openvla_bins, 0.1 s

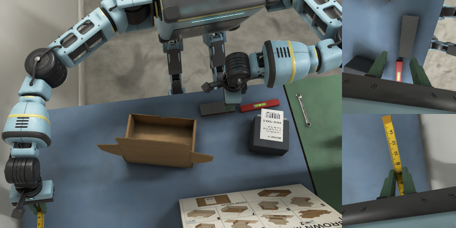R -409 299 978, -7 72 69, -98 7 -18, 15. L 193 -46 1071, 3 39 92, 0 -92 39, 49. Base. Camera 1098, -3 -39 -92

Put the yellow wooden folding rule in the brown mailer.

134 112 129 129 130 124 22 128 128 128 128 128 128 113 128 128 128
